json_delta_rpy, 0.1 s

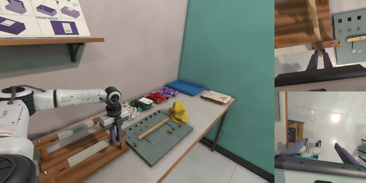R 416 -145 416, 0 0 -100, 0 -100 0, 128. L 372 502 124, 0 0 -100, 100 -2 0, 19. Base. Head 49 24. Camera 131 69 616, 60 69 -41, 75 -66 0

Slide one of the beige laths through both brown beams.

{"left": {"grip": 0.27}}
